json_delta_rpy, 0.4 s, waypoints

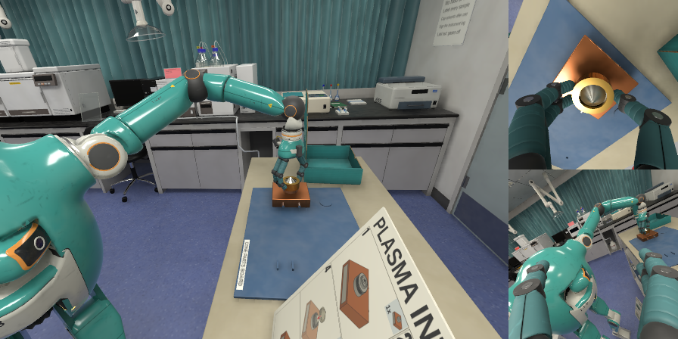R 370 -69 1218, -53 84 -9, 80 46 -39, 126, tips 0 -75 146, 12 74 147, -12 74 147. L 369 640 947, 0 -1 -100, 41 91 -1, 53, tips 0 36 145, 12 -34 147, -12 -34 146. Base. Camera 664 30 1327, -52 73 -44, 83 56 -5

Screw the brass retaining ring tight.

{"right": {"position": {"x": -0.4, "y": -0.1, "z": -0.2}}, "left": {"rotation": {"roll": 0.0, "pitch": 0.0, "yaw": -11.5}, "grip": 0.27, "thumb": {"thumb_x": 0.0, "thumb_y": -29.4, "thumb_z": -9.1}, "index": {"index_x": 0.0, "index_y": 21.4, "index_z": -5.0}, "middle": {"middle_x": 0.0, "middle_y": 22.1, "middle_z": -4.6}}}
